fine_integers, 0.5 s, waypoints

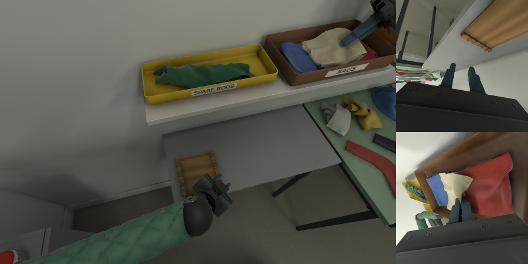R 807 -295 428, 5 61 -79, 2 -79 -61, 3. L 584 106 124, 49 -54 -69, 84 51 20, 30. Base. Camera 417 211 748, 52 -9 -85, -21 -98 -3
80656,-29487,42806,-24836,-76,-739,317,58441,10606,12398,12324,19982,-2784,3029,0,0,0

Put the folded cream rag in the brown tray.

80696,-29705,42545,-24822,-61,-732,1817,58443,10607,12397,12320,19981,-2789,3029,-8,0,0
